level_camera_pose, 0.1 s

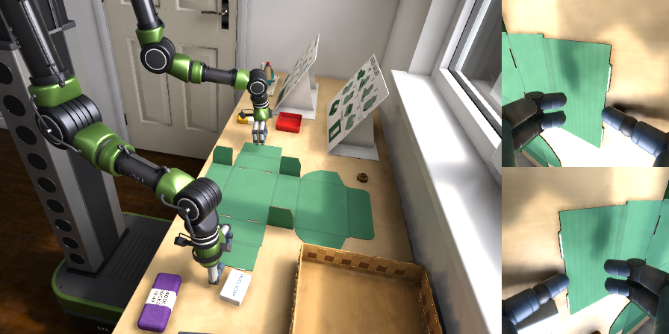R -33 686 540, 25 85 46, 9 -49 87, 37, tips 0 -26 128, 12 28 131, -12 28 131. L 75 686 1064, 5 86 -51, 27 48 83, 37, tips 0 26 128, 12 -28 130, -12 -28 130. Base. Camera 698, 3 60 80, 100 -5 0
R492671385525585546509451587037t500500500i500500500m500500500 L519672516505586449527548583037t500500500i500500500m500500500 B500500500

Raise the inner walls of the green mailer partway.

R492672387525585546509451587041t500496502i500499500m500499500 L518672513504586448526549583041t500504502
